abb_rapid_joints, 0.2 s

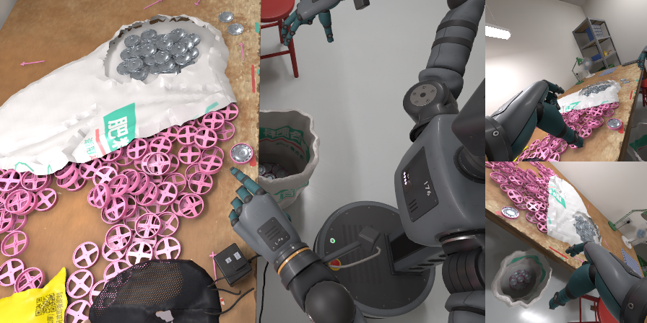R joints 49 122 -30 107 118 -68 0, 318 -422 894, 0 0 -100, 100 0 0, 96, tips 15 -12 123, 24 105 124, 6 106 125, -10 40 66, -21 39 60. L joints 107 65 -80 113 112 -32 9, 451 65 976, 28 -62 -73, -58 50 -65, 72, tips 15 12 123, 16 -106 124, 6 -44 75, -10 -40 67, -21 -39 59. Torso joints 471. Camera 431 276 1511, 7 -46 -88, -100 -4 -6
T_ROB_R: MoveAbsJ [49.2,122.4,-29.6,107.1,118.1,-68.5,-0.3], vmax, fine, tool0;
T_ROB_R: g_MoveTo 96.0;
T_ROB_R: Set_thumb [15.0,-12.3,123.0];
T_ROB_R: Set_index [23.7,105.4,124.3];
T_ROB_R: Set_middle [6.1,106.3,125.3];
T_ROB_R: Set_ring [-10.2,40.0,66.5];
T_ROB_R: Set_little [-21.1,39.0,60.1];
T_ROB_L: MoveAbsJ [107.3,65.4,-79.8,113.4,112.0,-31.7,8.8], vmax, fine, tool0;
T_ROB_L: g_MoveTo 72.0;
T_ROB_L: Set_thumb [15.1,12.3,123.0];
T_ROB_L: Set_index [15.5,-105.5,123.8];
T_ROB_L: Set_middle [5.9,-43.9,74.6];
T_ROB_L: Set_ring [-10.2,-40.3,66.5];
T_ROB_L: Set_little [-21.1,-38.7,59.4];
Set_torso [470.6];

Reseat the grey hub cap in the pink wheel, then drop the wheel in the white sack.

T_ROB_R: MoveAbsJ [45.5,119.1,-25.3,108.5,117.1,-67.9,0.8], vmax, fine, tool0;
T_ROB_R: Set_thumb [15.0,-9.3,124.0];
T_ROB_R: Set_index [23.7,102.4,125.3];
T_ROB_R: Set_middle [6.1,103.3,125.3];
T_ROB_R: Set_ring [-10.2,40.3,66.3];
T_ROB_R: Set_little [-21.5,39.0,60.4];
T_ROB_L: g_MoveTo 63.6;
T_ROB_L: Set_thumb [15.1,4.3,125.0];
T_ROB_L: Set_index [15.5,-98.5,125.8];
T_ROB_L: Set_middle [5.9,-43.9,73.6];
T_ROB_L: Set_ring [-10.2,-40.5,66.1];
T_ROB_L: Set_little [-20.8,-38.7,59.4];
